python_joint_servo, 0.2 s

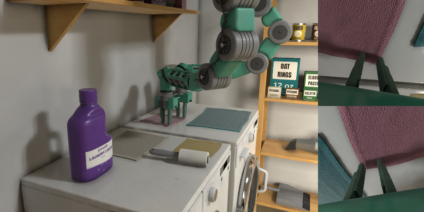R joints -7 -38 57 68 147 105 73, 357 -192 11, 0 0 -100, 99 -17 0, 30. L joints -37 -6 37 57 34 -107 -28, 380 -48 10, 0 0 -100, -99 15 0, 30. Torso joints 529. Base. Camera -232 1290 471, 42 -87 -24, -90 -44 -1
right.servo_j([-0.119, -0.669, 0.994, 1.186, 2.569, 1.830, 1.280])
right.gripper.move(0.030)
left.servo_j([-0.643, -0.103, 0.641, 1.003, 0.590, -1.866, -0.488])
left.gripper.move(0.030)
torso.move(0.529)
base.move(0.000, 0.000, 0.000)

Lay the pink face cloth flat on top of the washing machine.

right.servo_j([-0.120, -0.664, 0.982, 1.182, 2.577, 1.812, 1.290])
left.servo_j([-0.643, -0.098, 0.631, 0.997, 0.580, -1.846, -0.497])
